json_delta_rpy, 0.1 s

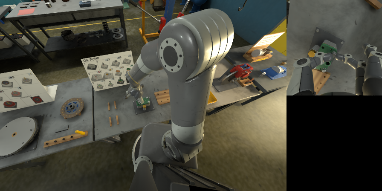R 366 268 89, 0 0 -100, 68 73 0, 5, tips 0 -16 158, 30 95 176, 0 13 161, -30 99 175. Base. Head 8 60. Camera 6 166 791, 50 7 -87, 14 -99 0

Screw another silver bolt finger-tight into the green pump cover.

{"arm": {"position": {"x": 0.3, "y": -0.7, "z": -0.5}, "grip": 0.00}}
